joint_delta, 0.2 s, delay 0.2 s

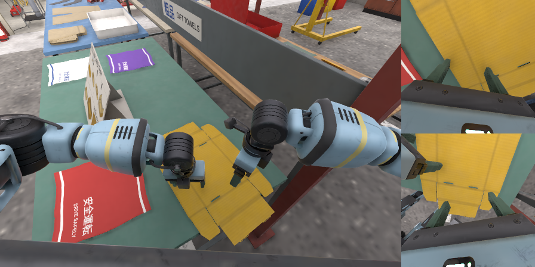R joints 89 34 -83 113 73 -87 18, 422 -104 928, 5 9 -99, 86 -51 0, 89. L joints 91 24 -101 107 -116 75 -93, 413 56 847, 11 -5 -99, -1 -100 5, 80. Torso joints 476. Base. Camera 144 4 1394, 66 3 -75, 5 -100 0

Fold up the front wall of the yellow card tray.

R505464483415520542316500 L491508514482522511551500 T501 B500500500
